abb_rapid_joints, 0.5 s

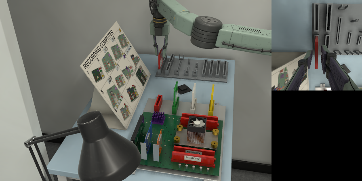R joints -16 100 92 74 79 91 32, 796 -224 109, 0 0 -100, -100 0 0, 22. Torso joints 617. Base. Camera 512 1165 809, 24 -81 -54, -97 -25 -5
MoveAbsJ [-15.8,100.5,91.7,73.7,79.3,91.3,31.9], vmax, fine, tool0;
g_MoveTo 22.1;
Set_torso [617.3];
Set_base [0.0,0.0,0.0];

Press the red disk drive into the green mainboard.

MoveAbsJ [-15.9,99.8,92.1,74.0,79.8,90.6,31.8], vmax, fine, tool0;
g_MoveTo 0.1;
